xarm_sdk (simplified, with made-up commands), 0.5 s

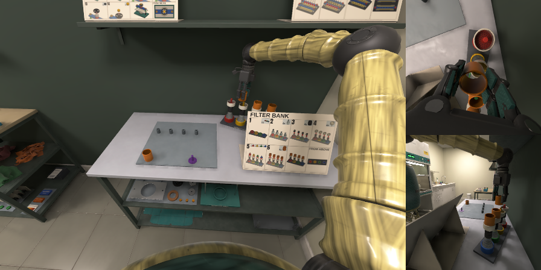R 919 -452 242, 0 0 -100, 62 -78 -1, 45. Base. Head -13 40. Camera 133 -20 643, 75 -17 -64, -22 -98 0
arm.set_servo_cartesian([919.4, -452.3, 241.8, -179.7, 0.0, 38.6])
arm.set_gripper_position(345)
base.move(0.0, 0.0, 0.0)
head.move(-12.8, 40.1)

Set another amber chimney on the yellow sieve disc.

arm.set_servo_cartesian([928.4, -474.2, 217.5, -180.1, 0.1, 38.6])
arm.set_gripper_position(292)
